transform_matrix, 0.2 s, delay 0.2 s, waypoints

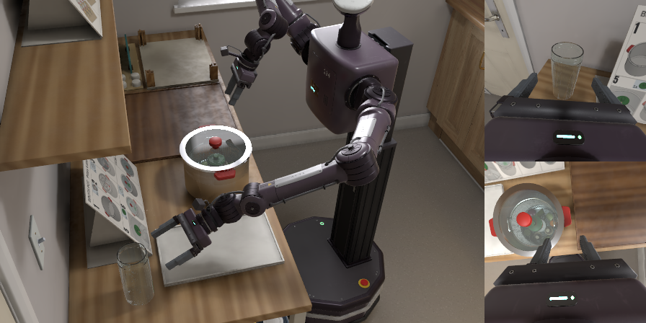R 407 -122 273, 42 -7 -91, -18 -98 0, 57. L 779 342 159, 94 6 -34, 6 -100 0, 110. Base. Camera 944 1296 1263, -29 -71 -64, -93 37 1
right matrix: 0.892 -0.176 0.416 0.407 -0.160 -0.984 -0.073 -0.122 0.422 -0.001 -0.906 0.273; gripper: 0.057
left matrix: 0.343 0.064 0.937 0.779 0.023 -0.998 0.060 0.342 0.939 0.001 -0.343 0.159; gripper: 0.110
base: 0.000 0.000 0.000

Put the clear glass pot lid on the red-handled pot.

done
